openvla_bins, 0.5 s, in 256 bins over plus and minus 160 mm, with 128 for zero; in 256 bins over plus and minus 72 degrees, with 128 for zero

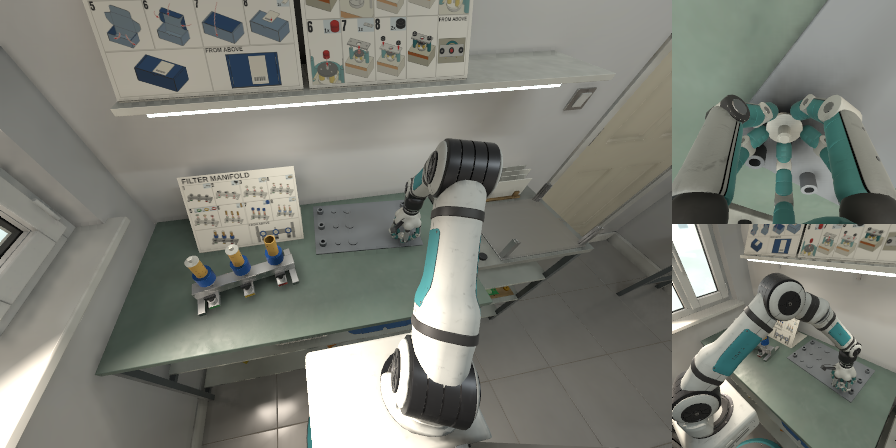R 277 47 1011, 0 66 75, 14 -75 65, 35, tips 0 -24 147, 24 -8 146, 16 21 147, -15 21 147, -24 -8 147. Base. Camera 817, 0 -66 -75

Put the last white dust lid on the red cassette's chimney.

126 119 116 128 127 127 32 128 128 128 128 128 128 128 128 128 128 128 128 128 128 128 128 128 128
